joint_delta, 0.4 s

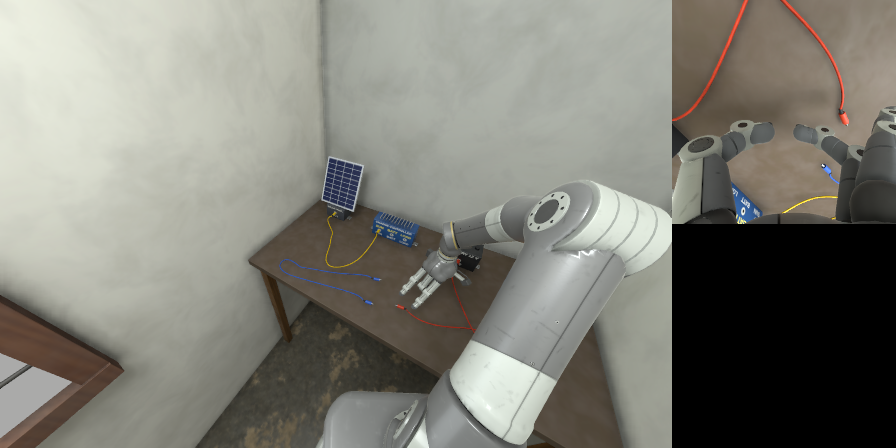R joints 43 34 26 110 -33 45 -140, 542 -192 1026, 3 1 -100, -55 84 -1, 23, tips 0 -24 158, 30 122 159, 0 22 160, -30 124 157. Torso joints 893. Base. Camera 25 159 1771, 76 3 -65, 3 -100 0

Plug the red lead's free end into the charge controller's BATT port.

R490474543627438423397500t500500501i500503497m500500500r500500500 B500500500
